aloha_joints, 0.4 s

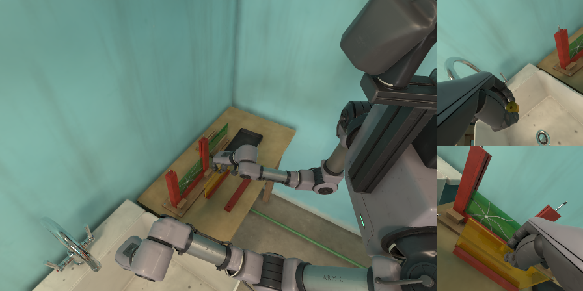R joints -5 6 106 -15 -61 30, 471 -352 912, 12 -6 -99, 90 -41 14, 0, tips 14 42 124, 21 54 126, 5 54 125, -12 42 56, -28 40 51. L joints 38 -12 88 5 -92 -23, 632 137 1083, 0 0 -100, -87 50 0, 19, tips 15 -32 124, 22 -67 125, 5 -66 125, -12 -43 56, -28 -40 51. Torso joints 563. Base. Camera 392 379 1828, 8 -70 -71, -99 -12 1
[0.660, -0.213, 1.532, 0.089, -1.609, -0.408, 0.20, 0.015, -0.032, 0.124, 0.022, -0.067, 0.125, 0.005, -0.066, 0.125, -0.012, -0.043, 0.056, -0.028, -0.040, 0.051, -0.088, 0.102, 1.846, -0.264, -1.057, 0.519, 0.00, 0.014, 0.042, 0.124, 0.021, 0.054, 0.126, 0.005, 0.054, 0.125, -0.012, 0.042, 0.056, -0.028, 0.040, 0.051, 0.563, 0.000, 0.000, 0.000]

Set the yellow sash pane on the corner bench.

[0.660, -0.213, 1.531, 0.088, -1.609, -0.408, 0.04, 0.018, -0.056, 0.115, 0.021, -0.054, 0.121, 0.005, -0.054, 0.120, -0.012, -0.043, 0.056, -0.028, -0.040, 0.051, -0.099, 0.103, 1.832, -0.262, -1.031, 0.522, 0.00, 0.022, 0.079, 0.103, 0.019, 0.031, 0.113, 0.005, 0.035, 0.113, -0.012, 0.043, 0.056, -0.028, 0.041, 0.051, 0.563, 0.000, 0.000, 0.000]
